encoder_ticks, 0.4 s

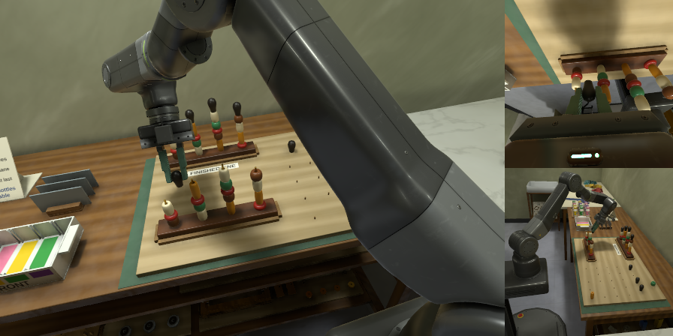R joints -33 57 51 18 96 36, 532 313 153, -50 4 -87, -9 -100 1, 24. Torso joints 472. Base. Camera 16 243 533, 77 -16 -61, -27 -96 -9
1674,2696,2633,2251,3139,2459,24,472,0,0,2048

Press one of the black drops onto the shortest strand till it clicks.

1640,2699,2612,2269,3145,2495,15,472,0,0,2048
